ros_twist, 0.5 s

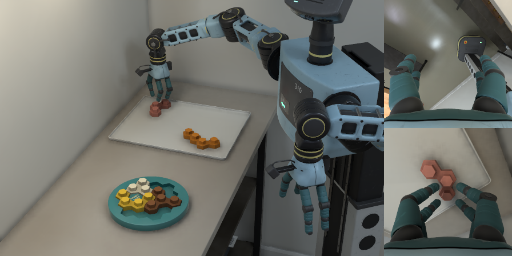R 327 -689 60, 0 0 -100, 24 -97 0, 29, tips 18 -23 131, 19 23 131, -19 23 131, -19 -23 131. L 279 401 319, 0 0 -100, 0 -100 0, 112, tips 19 66 131, 19 -66 131, -19 -66 131, -19 66 131. Base. Camera 819 1384 1174, -24 -82 -51, -96 29 -1

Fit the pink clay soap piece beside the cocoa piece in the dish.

right_twist: {linear: {x: -0.002, y: 0.002, z: -0.030}, angular: {x: 0.00, y: 0.00, z: -0.02}}
right_gripper: {position: 0.029}
right_thumb: {thumb_x: 0.000, thumb_y: 0.000, thumb_z: 0.000}
right_index: {index_x: 0.000, index_y: 0.000, index_z: 0.000}
right_middle: {middle_x: 0.000, middle_y: 0.000, middle_z: 0.000}
right_ring: {ring_x: 0.000, ring_y: 0.000, ring_z: 0.000}
left_twist: {linear: {x: 0.000, y: 0.000, z: 0.000}, angular: {x: 0.00, y: 0.00, z: 0.00}}
left_gripper: {position: 0.112}
left_thumb: {thumb_x: 0.000, thumb_y: 0.000, thumb_z: 0.000}
left_index: {index_x: 0.000, index_y: 0.000, index_z: 0.000}
left_middle: {middle_x: 0.000, middle_y: 0.000, middle_z: 0.000}
left_ring: {ring_x: 0.000, ring_y: 0.000, ring_z: 0.000}
cmd_vel: {linear: {x: 0.000, y: 0.000}, angular: {z: 0.000}}
